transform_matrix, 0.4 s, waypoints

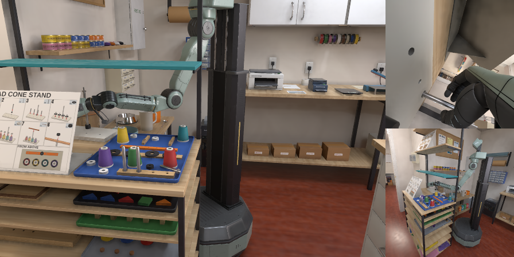R 809 -169 951, 38 -88 -30, 92 39 2, 31, tips 19 31 149, 31 81 149, 8 81 150, -13 48 79. Base. Camera 1096 1293 1327, -57 -76 -31, -80 60 0
matrix: -0.099 0.921 0.377 0.809 0.284 0.389 -0.877 -0.169 -0.954 0.020 -0.300 0.951; gripper: 0.031; thumb: 0.019 0.031 0.149; index: 0.031 0.081 0.149; middle: 0.008 0.081 0.150; ring: -0.013 0.048 0.079
base: 0.000 0.000 0.000

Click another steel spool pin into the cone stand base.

matrix: -0.099 0.921 0.377 0.801 0.284 0.389 -0.877 -0.149 -0.954 0.020 -0.300 0.958; middle: 0.007 0.081 0.149; ring: -0.014 0.049 0.079
